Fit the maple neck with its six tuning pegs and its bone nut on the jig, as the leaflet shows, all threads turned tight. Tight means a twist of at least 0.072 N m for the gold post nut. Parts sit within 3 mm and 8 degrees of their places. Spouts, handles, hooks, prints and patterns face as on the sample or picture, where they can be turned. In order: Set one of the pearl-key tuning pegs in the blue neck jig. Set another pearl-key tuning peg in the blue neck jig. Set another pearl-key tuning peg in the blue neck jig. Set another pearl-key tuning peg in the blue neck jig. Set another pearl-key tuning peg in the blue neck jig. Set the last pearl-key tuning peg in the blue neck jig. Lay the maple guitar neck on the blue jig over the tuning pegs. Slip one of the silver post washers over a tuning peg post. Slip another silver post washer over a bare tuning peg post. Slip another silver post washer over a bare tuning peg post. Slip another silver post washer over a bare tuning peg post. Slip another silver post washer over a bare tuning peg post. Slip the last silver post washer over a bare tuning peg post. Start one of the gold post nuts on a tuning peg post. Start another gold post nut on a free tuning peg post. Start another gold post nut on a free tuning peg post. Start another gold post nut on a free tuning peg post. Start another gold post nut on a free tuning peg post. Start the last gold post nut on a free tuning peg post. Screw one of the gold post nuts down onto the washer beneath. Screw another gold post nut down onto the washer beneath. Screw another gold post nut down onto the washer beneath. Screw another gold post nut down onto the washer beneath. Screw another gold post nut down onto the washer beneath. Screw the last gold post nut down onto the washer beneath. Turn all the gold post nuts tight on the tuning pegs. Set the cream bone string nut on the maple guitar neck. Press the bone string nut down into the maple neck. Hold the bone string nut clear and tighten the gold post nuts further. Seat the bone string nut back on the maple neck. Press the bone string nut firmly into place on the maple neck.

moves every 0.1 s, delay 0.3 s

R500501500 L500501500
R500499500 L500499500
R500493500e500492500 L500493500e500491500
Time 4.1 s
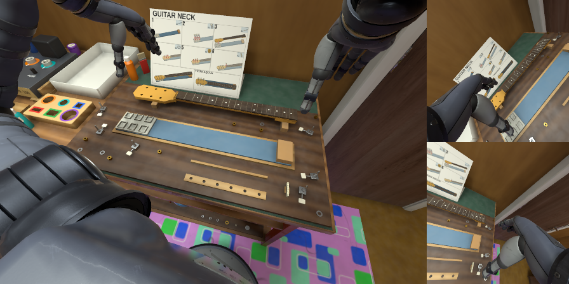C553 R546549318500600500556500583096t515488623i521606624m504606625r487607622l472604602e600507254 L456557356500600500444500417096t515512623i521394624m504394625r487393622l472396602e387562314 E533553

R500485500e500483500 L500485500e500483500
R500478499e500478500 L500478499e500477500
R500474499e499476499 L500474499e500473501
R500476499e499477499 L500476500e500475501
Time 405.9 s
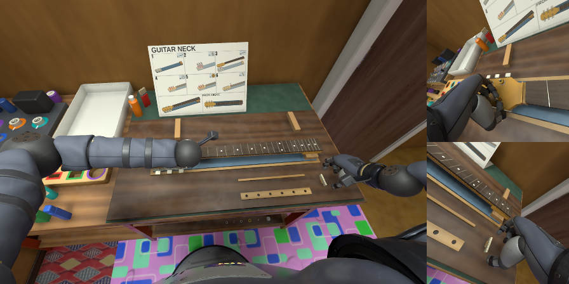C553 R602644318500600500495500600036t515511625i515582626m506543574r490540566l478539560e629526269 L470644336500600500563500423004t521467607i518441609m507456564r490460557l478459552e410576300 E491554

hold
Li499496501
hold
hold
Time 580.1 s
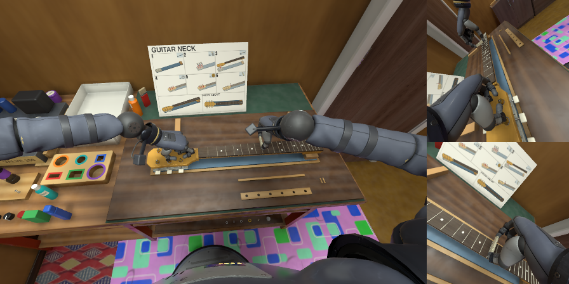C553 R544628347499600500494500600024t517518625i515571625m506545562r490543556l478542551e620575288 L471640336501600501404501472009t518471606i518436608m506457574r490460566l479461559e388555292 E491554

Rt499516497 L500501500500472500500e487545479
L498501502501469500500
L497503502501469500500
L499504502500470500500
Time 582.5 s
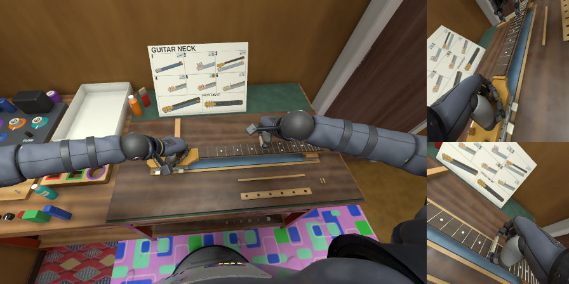C553 R544628347499600500494500600024t515519624i515571625m506545562r490543556l478542551e620575288 L471644336502600501422502437001t520466606i518443609m507457566r491460558l479460553e385566287 E491554

L501502499500511500500
hold
Lt499478485m500499499r500498499e502498502
hold
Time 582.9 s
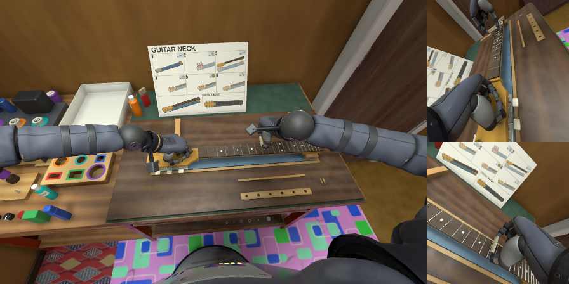C553 R544628347499600500494500600024t515519624i515571625m506545562r490543556l478542551e619575288 L471644337502600501410502456002t521466606i518443609m507456564r490459557l478459551e388559291 E491554

hold
hold
Lt499488493i503513492
Lt501500500i500501500
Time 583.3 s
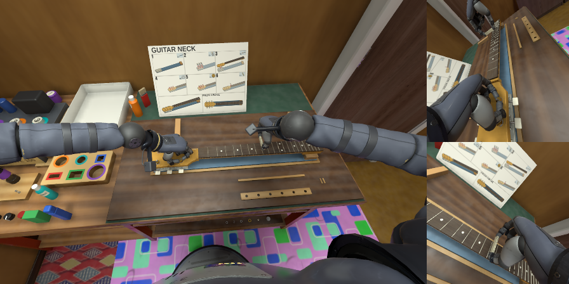C553 R544629347499600500494500600024t515519624i515571625m506545562r490543556l478542551e620575288 L471644337502600501409503458002t520466606i518443609m507455563r490457556l478458551e388558291 E491554

Lt501502500i500499500
Lt501503501i500497500
Lt500505501i499496500
Lt499505500i499493499m500501503r500501502l500501501
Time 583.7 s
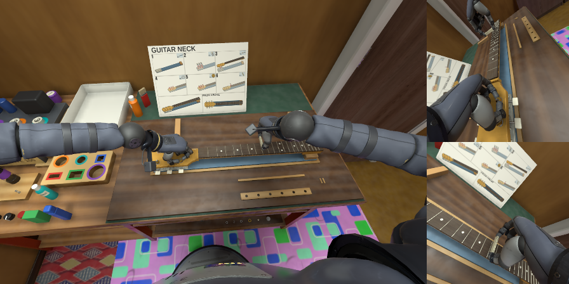C553 R544629347499600500494500600024t515519624i515571625m506545562r490543556l478542551e620575288 L471644337502600501409503458003t521467607i518442609m507455563r490457556l478458551e388559291 E491554

L500500500t498501499i500495499m500501506r500500504l501503503
Lt498499499i500498499r500501505l500502505
Lt498499500m500500506r500503505
Lm500500506r500503504l500500502
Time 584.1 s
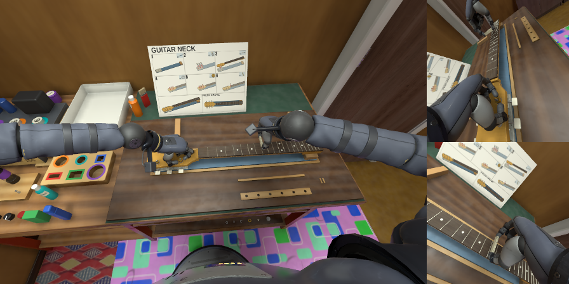C553 R544629347499600500494500600024t515519624i515571625m506545562r490543556l478542551e620575288 L471644336502600501409502458011t520472607i518436608m507456566r490458558l478460552e388559291 E491554

L500498500r500502503l501500502
L500492500500502500500t499499500r500500502
L500490500500508500500r500500502l500500502
L500493500500516501500l500500502
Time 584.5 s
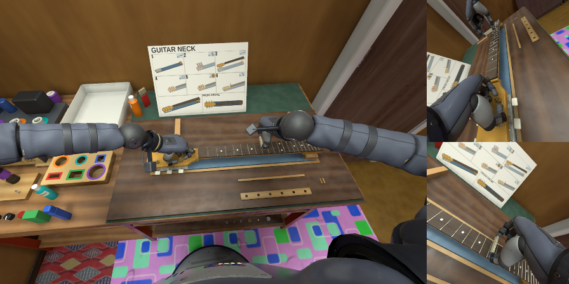C553 R544629347499600500494500600024t515519624i515571625m506545562r490543556l478542551e619575288 L471644336502600501409502458010t518471607i518436608m507456573r490461563l478461556e388558291 E491554

L500497499500525501500r500499501e502520498
L501499499500535500500r500499501l500500501e507535498
L501501499500542499500
L501503499500539499500
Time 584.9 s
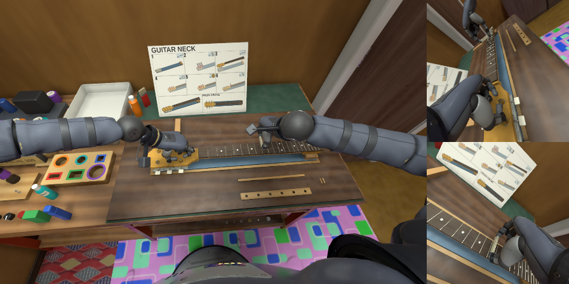C553 R544628347499600500494500600024t515519624i515571625m506545562r490543556l478542551e619575288 L471640336501600501401501486009t518470607i518436608m507456574r490460566l479461559e388561291 E491554

L501505500500531500500
L501510500500518500500
L500512499500508500500t500496500i500504500
L499510499t500495500i501505500
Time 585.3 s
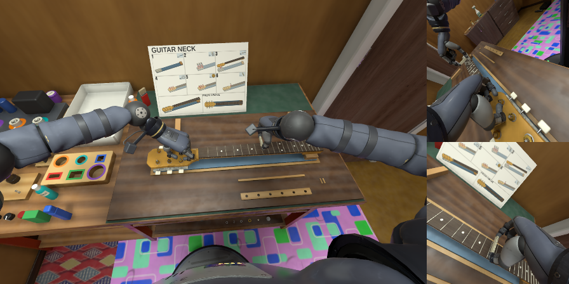C553 R544629347499600500494500600024t515519624i515571625m506545562r490543556l478542551e620575288 L471641336502600500406502533009t518470607i518436608m507456574r490460566l478461559e396571294 E491554

Li501505500
Lt500502500i501505500
Li500505500
Lt500502499i500500499
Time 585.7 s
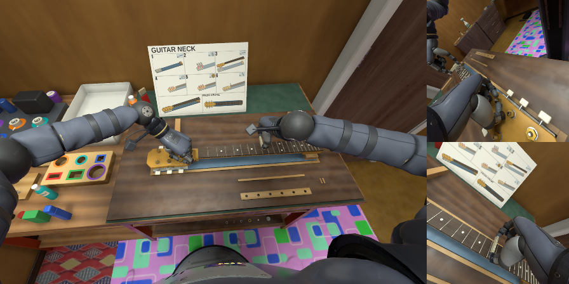C553 R544629347499600500494500600024t515519624i515571625m506545562r490543556l478542551e620575288 L471644336502600499408503539003t518466607i518440608m507456574r490460566l478461559e398573295 E491554

Lt501491495i501507495m500500499r500500498l501500499
Lt502482491i503514490m500500497r500500497l501500497
L499501500500501500500t502478487i504519487r500500497
L500501500500505500500m500500497r500500497l501500497
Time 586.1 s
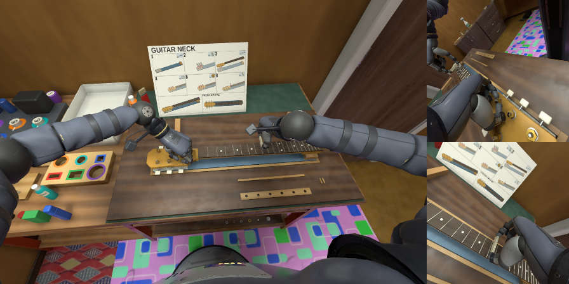C553 R544629347499600500494500600024t515519624i515571625m506545562r490543556l478542551e619575288 L471644336502600499408502539003t518468606i519443607m507456573r490460566l478461559e398573295 E491554

L500501499500509500500t502478486i504521485m500500497r500500497
L500502499500515500500t502478486m500500497r500500497l500499498
L500502499500520500500m500500497r500500497l500500498
L500502499500521500500e518498512
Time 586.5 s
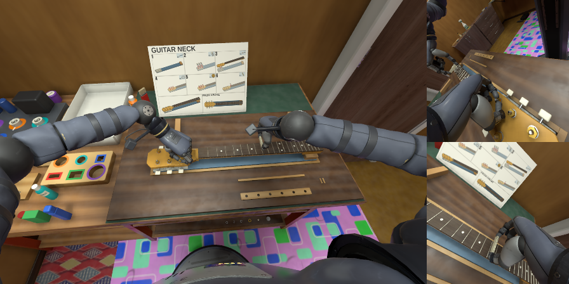C553 R544629347499600500494500600024t515519624i515571625m506545562r490543556l478542551e619575288 L471644336502600499412502548002t519466606i519443608m507456569r490460561l479461555e400573296 E491554

L500502498500522500500i505522484m500500497r500499497l500499498
L500502498500522500500
L500503498500521500500t499478485m500500497
L499503499500518500500i505522483m500499498r499499499l500499499
